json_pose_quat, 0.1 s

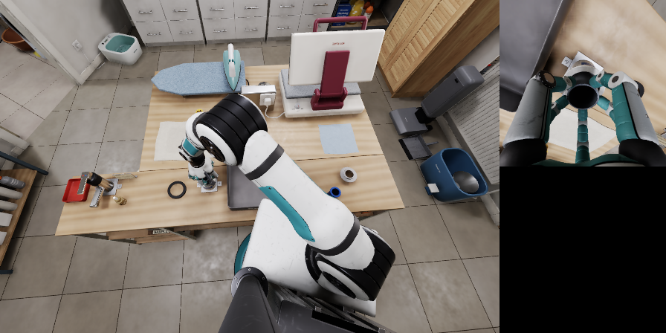R 281 508 123, 0 0 -100, 0 100 0, 47, tips 0 -31 146, 30 -10 146, 19 26 146, -19 26 146, -30 -10 146. Base. Head 17 65. Camera -1 208 1008, 40 12 -91, 29 -96 0
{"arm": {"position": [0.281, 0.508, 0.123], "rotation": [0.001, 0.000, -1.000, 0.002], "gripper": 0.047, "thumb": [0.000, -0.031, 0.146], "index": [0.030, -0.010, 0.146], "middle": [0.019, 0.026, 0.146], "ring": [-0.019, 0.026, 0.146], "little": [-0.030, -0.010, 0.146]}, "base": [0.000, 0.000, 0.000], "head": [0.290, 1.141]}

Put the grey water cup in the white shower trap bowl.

{"arm": {"position": [0.281, 0.508, 0.107], "rotation": [0.001, 0.000, -1.000, 0.000], "gripper": 0.032, "thumb": [0.000, -0.019, 0.141], "index": [0.013, -0.004, 0.139], "middle": [0.008, 0.011, 0.139], "ring": [-0.008, 0.011, 0.138], "little": [-0.013, -0.004, 0.139]}}
